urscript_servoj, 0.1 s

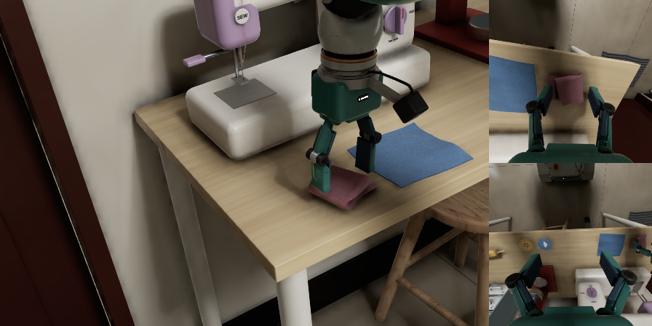R joints -30 51 54 -17 86 33, 550 24 989, 0 0 -100, 0 100 0, 96. L joints 10 60 50 -28 68 8, 637 338 789, -1 10 -99, -12 99 10, 63. Torso joints 471. Camera 134 689 1214, 77 -33 -54, -47 -87 -13
servoj([-0.5309, 0.8919, 0.9424, -0.3000, 1.4940, 0.5824]) # right
rq_move(0) # right
servoj([0.1683, 1.0495, 0.8781, -0.4865, 1.1892, 0.1366]) # left
rq_move(87) # left
set_torso([0.471])

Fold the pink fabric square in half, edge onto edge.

servoj([0.1990, 1.0657, 0.8729, -0.4354, 1.1587, 0.0930]) # left
